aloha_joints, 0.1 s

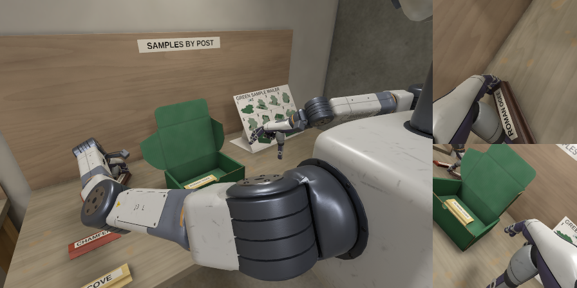R joints 93 44 -94 123 47 -51 59, 525 -32 148, 22 18 -96, 77 57 28, 96, tips 15 -12 123, 23 106 124, 6 107 125, -10 40 66, -21 39 60. L joints 62 43 -34 38 70 -63 -36, 703 517 17, 0 0 -100, -97 26 0, 96, tips 17 23 117, 21 -119 117, 4 -118 120, -12 -110 120, -27 -104 102. Torso joints 669. Base. Camera -99 332 508, 87 -25 -43, -29 -96 -5
[1.082, 0.753, -0.591, 0.658, 1.225, -1.096, -0.634, 1.00, 0.017, 0.023, 0.117, 0.021, -0.119, 0.117, 0.004, -0.118, 0.120, -0.012, -0.110, 0.120, -0.027, -0.104, 0.102, 1.620, 0.772, -1.639, 2.145, 0.828, -0.885, 1.030, 1.00, 0.015, -0.012, 0.123, 0.023, 0.106, 0.124, 0.006, 0.107, 0.125, -0.010, 0.040, 0.066, -0.021, 0.039, 0.060, 0.669, 0.000, 0.000, 0.000]

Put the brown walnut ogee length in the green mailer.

[1.093, 0.840, -0.617, 0.814, 1.274, -1.190, -0.582, 1.00, 0.014, 0.016, 0.119, 0.021, -0.106, 0.122, 0.004, -0.109, 0.122, -0.012, -0.110, 0.120, -0.028, -0.107, 0.100, 1.622, 0.772, -1.638, 2.148, 0.829, -0.888, 1.031, 1.00, 0.015, -0.012, 0.123, 0.023, 0.107, 0.123, 0.006, 0.107, 0.126, -0.010, 0.040, 0.066, -0.021, 0.039, 0.059, 0.669, 0.000, 0.000, 0.000]
